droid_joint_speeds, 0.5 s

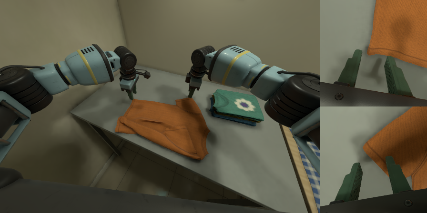R joints 120 12 -94 51 91 -82 -44, 677 -116 856, 7 2 -100, -99 11 -7, 38. L joints 118 29 -90 74 83 -88 -51, 629 200 857, 7 6 -100, -99 11 -6, 37. Torso joints 357. Base. Head 6 49. Camera 209 8 1256, 66 7 -75, 10 -99 0

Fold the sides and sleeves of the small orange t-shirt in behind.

[-0.09, -0.08, 0.05, -0.25, 0.06, -0.02, -0.18, 0.65, -0.06, -0.08, 0.00, -0.19, 0.04, -0.01, -0.11, 0.66, 0.000, 0.000, 0.000, 0.000, 0.00, 0.00]
